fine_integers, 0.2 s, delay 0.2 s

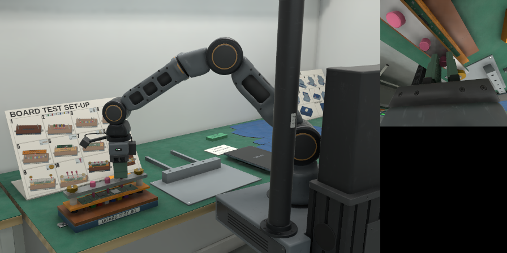R 342 423 909, 0 0 -100, 94 -35 0, 14. Base. Camera -693 756 1322, 85 -47 -25, -48 -88 -1
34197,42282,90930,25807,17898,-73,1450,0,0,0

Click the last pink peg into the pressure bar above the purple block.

34203,42244,89806,25870,17815,-75,650,11,2,-2
